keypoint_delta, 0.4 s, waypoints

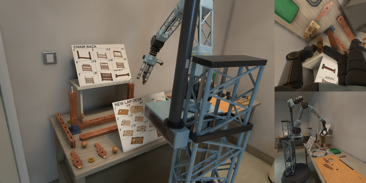R 84 400 1416, -27 96 3, -23 -4 -97, 19, tips 0 -23 175, 30 106 172, 0 19 177, -30 106 171. Base. Camera 1469, 2 35 93, 100 -6 0

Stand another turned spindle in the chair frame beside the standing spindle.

R422503373505502484506502514t500510496i500503498m500484494r500500500 B500500500
